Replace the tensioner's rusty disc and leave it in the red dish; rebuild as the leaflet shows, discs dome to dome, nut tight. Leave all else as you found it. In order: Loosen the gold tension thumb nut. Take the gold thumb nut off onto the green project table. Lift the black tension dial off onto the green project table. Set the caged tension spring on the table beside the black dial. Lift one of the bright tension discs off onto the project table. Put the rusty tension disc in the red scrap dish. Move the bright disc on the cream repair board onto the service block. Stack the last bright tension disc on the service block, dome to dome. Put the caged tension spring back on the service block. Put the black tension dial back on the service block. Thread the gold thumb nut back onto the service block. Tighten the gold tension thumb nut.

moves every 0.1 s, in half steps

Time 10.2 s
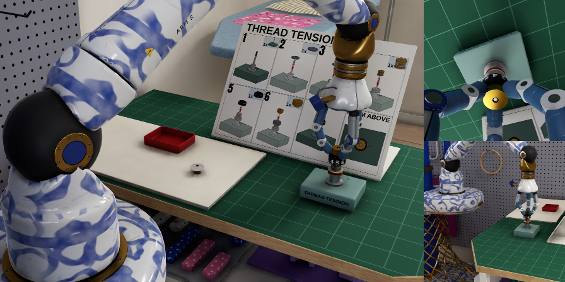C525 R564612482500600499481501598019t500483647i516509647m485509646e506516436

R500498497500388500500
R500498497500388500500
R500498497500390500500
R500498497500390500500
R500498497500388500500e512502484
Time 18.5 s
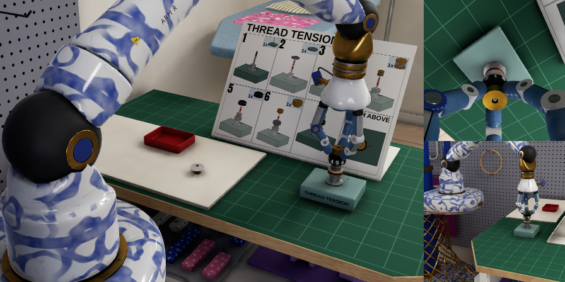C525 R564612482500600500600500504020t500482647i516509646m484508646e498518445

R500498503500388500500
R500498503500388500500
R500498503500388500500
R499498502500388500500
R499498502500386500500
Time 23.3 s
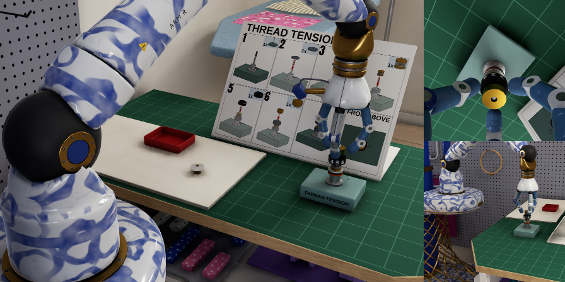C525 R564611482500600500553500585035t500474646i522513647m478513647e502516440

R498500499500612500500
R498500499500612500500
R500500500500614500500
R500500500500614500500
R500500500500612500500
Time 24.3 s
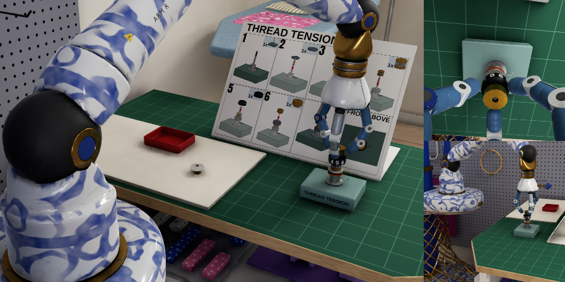C525 R564611482500600500549500413035t500474646i522513647m478513647e494521451

R501500498500612500500
R500500500500614500500
R498500499499614502500
R500500500499612502500
R500500500500612500500
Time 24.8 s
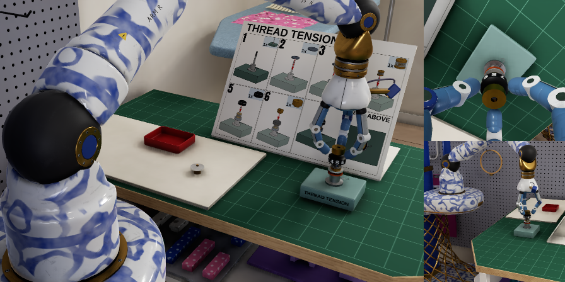C525 R564611482500600500450500414035t500474646i522513647m478513647e491525455

R500500500498614499500
R500500500500614500500
R500500500500588500500e490518517
R498500499500544500500
hold
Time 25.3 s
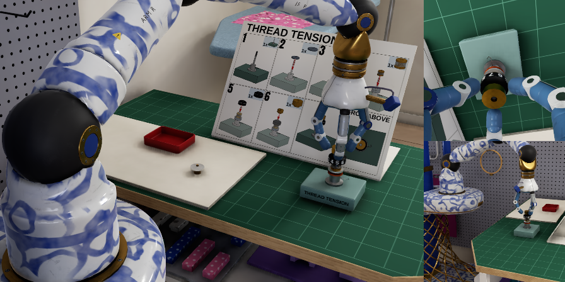C525 R564611482500600500405501468035t500474646i522513647m478513647e488528459

R501500498
hold
Rt500504500i495497500m504498500
hold
R500498500500498500500t500504500i495497500m504498500
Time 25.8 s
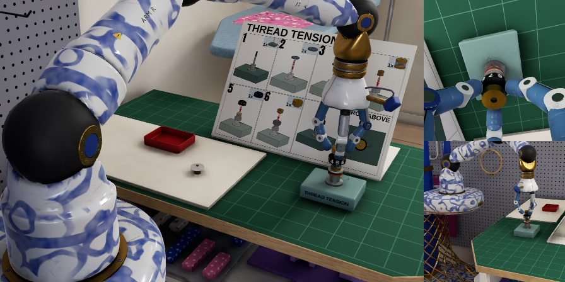C525 R564611482500600500405500468028t500478646i519510647m481511647e488528459

Rt500504500i495497500m504497500
R500500500500498500500t500504500i495497500m504497500
Rt500504500i499500499m504497500
R500500500500498500500t500501500i497498499m502499499
Rt500504498i493496496m506497497
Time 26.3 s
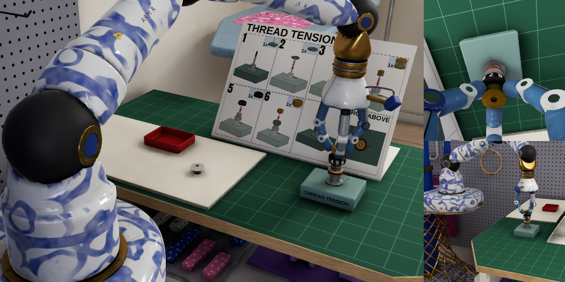C525 R564611482500600500406500466022t500481647i517509647m484509647e488528459

R500500500500474500500i492495497
R500500500500430500500m506497497
R500500500500398500500t500504498i493495497m506497497
R500498500500386500500t500505498i492495496m507497497
R500498500500386500500i491495496m508496497
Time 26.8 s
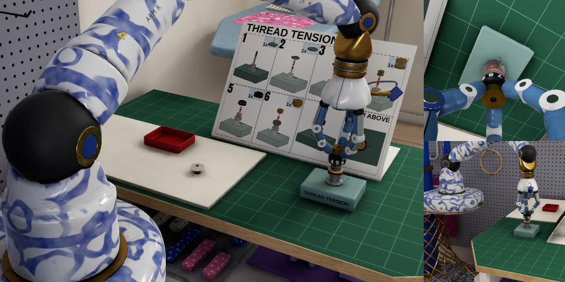C525 R564611481500600500454500411020t500481646i515509647m484509646e490525456

R500498500501386498500t500506497m508496496
R500498500501386498500i491494495
R499498502500386500500
R499498502500388500500t500506498e511490486
R500498500500388500500
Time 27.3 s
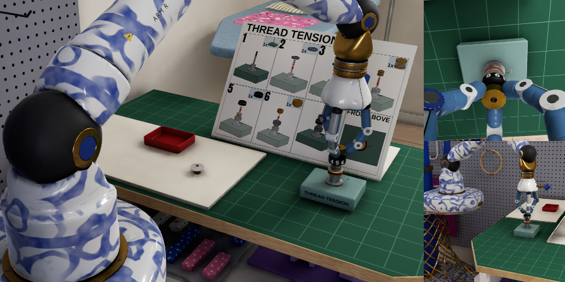C525 R564611482500600500544500410020t500481646i515509647m485509646e494521451

R500498500500386500500
R500498500500386500500
R497498500502386501500
R498498499502386501500
R498498499500386500500
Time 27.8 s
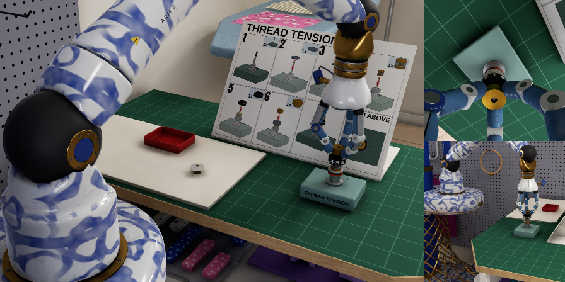C525 R564611482500600500600500503020t500482646i515509647m485509646e498518446

R498498499500388500500
R500498500500388500500
R500498500500386500500
R498498499500386500500
R500498497500386500500
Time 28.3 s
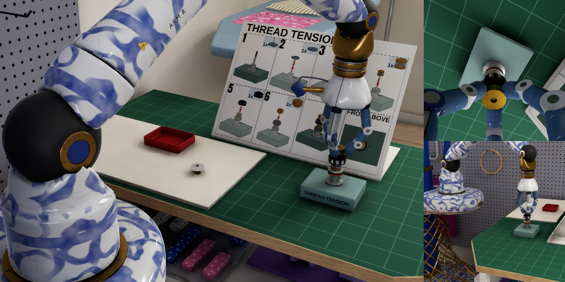C525 R564611482500600500548500588020t500482646i515509647m484509646e502516440

R500498497500388500500
R501498498500388500500i492493496m508495496
R501498498500386500500
R500498500500386500500
R500498500500386500500
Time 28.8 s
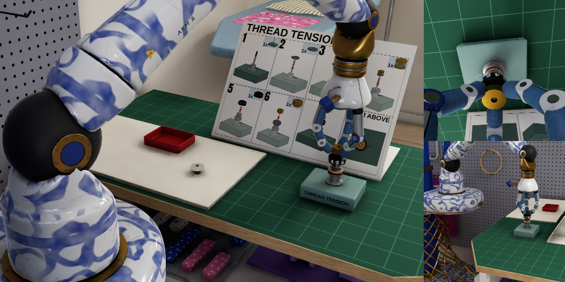C525 R564611482500600500448500586020t500482646i516509647m484509646e506516434

R501498498500386500500e512500484
R501498498500388500500
R501498498500388500500
R501498498500386500500
R501498498501386498500
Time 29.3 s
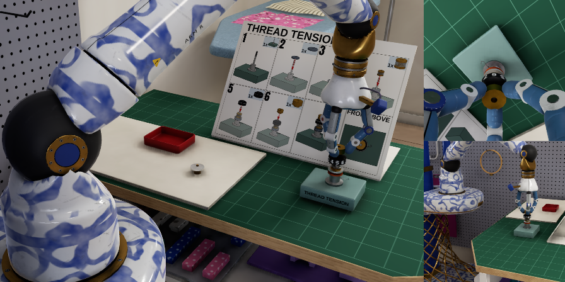C525 R564611482500600500400500499020t500482646i516509647m484509646e510517430

R501498498501386498500
R500498500500388500500
R500498500500412500500
R500498500500456500500
R500498500500488500500
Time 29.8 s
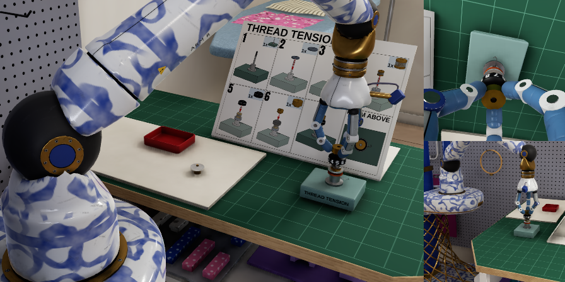C525 R564611482500600500425500433020t500482646i515509647m484509646e514518425

Rt500505498i494494497m507496497
Rt500504498i495494497m505497498
Rt500502499i497497499m503498499
Rt500501500i499500500m501500500
R500500500500502500500t500499500i500501500m499500500
Rt500499500i501501500m499501500
R500500500500526500500t500498499i502501499m498501499
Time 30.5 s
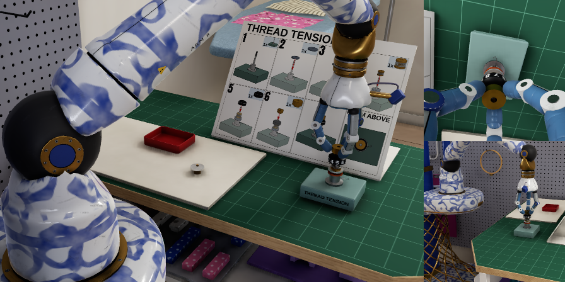C525 R564611482500600500425500434023t500480647i516510648m483510647e514518425

R500500500500570500500t500497499i503501499m498501499
R500498500500602500500t500495500i506503500m495502500
R500498500500614500500i505502500m496502500
R500500500500614500500
R500500500500614500500m499501500
